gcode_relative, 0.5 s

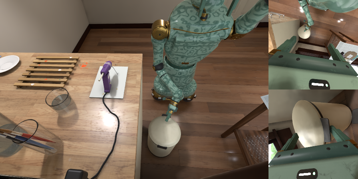R 550 -145 379, 65 -38 -66, -67 12 -73, 109. L 411 -34 1118, 0 0 -100, 0 100 0, 110. Camera 1052 -319 1381, -61 -9 -78, -8 100 -5

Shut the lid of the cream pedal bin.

T1 G91 G1 X-49.2 Y25.4 Z48.6 A-0.1 B1.6 C0.1 S109.0
